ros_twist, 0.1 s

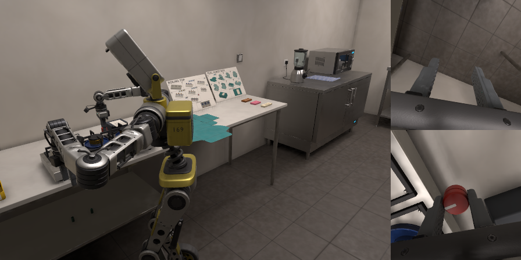R 458 -408 90, 1 0 -100, 53 -85 0, 35. L 331 301 162, 0 0 -100, -82 57 0, 50. Base. Camera -182 1157 702, 4 -93 -37, -100 -3 -3

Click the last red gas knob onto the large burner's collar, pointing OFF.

right_twist: {linear: {x: -0.056, y: 0.140, z: 0.115}, angular: {x: 0.00, y: -0.02, z: 1.60}}
right_gripper: {position: 0.000}
left_twist: {linear: {x: 0.000, y: 0.000, z: 0.000}, angular: {x: 0.00, y: 0.00, z: 0.00}}
left_gripper: {position: 0.050}
cmd_vel: {linear: {x: 0.000, y: 0.000}, angular: {z: 0.00}}
